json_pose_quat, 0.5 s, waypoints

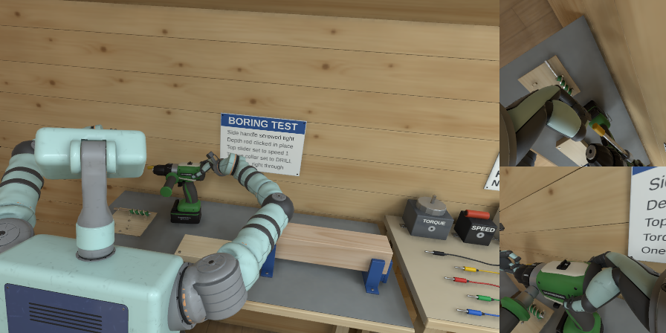R 694 9 217, -13 82 -55, 99 16 0, 53, tips 14 7 104, 18 73 105, 5 73 106. L 697 232 209, 29 -93 -24, 7 -23 97, 0, tips 22 -40 69, 14 -44 106, 5 -37 64. Base. Camera -345 -344 776, 89 12 -43, 16 -99 5
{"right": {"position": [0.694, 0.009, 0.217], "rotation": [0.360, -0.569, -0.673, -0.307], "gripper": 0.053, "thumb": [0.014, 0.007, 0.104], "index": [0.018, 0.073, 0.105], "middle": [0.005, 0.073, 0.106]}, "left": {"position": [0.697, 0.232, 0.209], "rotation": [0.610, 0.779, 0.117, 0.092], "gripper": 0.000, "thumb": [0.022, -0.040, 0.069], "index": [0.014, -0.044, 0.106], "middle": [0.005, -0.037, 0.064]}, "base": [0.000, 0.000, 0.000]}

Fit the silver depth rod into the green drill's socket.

{"right": {"position": [0.695, 0.009, 0.216], "rotation": [0.359, -0.569, -0.673, -0.306], "gripper": 0.038, "thumb": [0.017, 0.058, 0.083], "index": [0.016, 0.039, 0.097], "middle": [0.004, 0.055, 0.102]}, "left": {"position": [0.698, 0.221, 0.209], "thumb": [0.018, -0.037, 0.067], "index": [0.014, -0.040, 0.105], "middle": [0.005, -0.036, 0.063]}}
